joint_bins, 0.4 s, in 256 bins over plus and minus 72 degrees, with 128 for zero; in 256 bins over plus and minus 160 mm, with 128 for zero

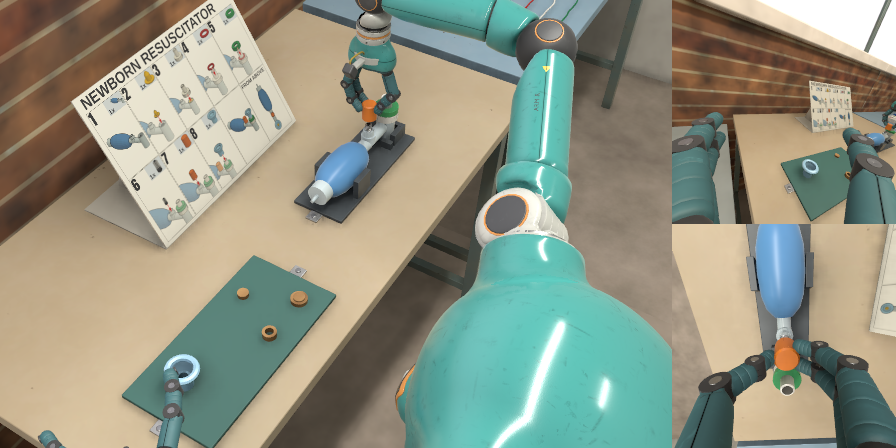R joints 86 114 -60 85 108 -91 9, 420 -588 953, 0 -1 -100, 98 -21 0, 17, tips 0 -17 145, 12 17 146, -12 18 147. L joints 14 72 31 143 -109 31 -63, 467 215 1073, 77 -64 -7, -62 -77 15, 126, tips 0 75 145, 12 -74 147, -12 -74 147. Torso joints 377. Base. Camera 52 631 1919, 24 -66 -71, -94 -34 1

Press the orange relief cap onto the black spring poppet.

126 131 125 133 130 135 128 4 128 139 119 128 119 123 128 119 122 128 128 128 128 128 128 128 255 128 128 128 128 128 128 128 128 128 128 128 128 128
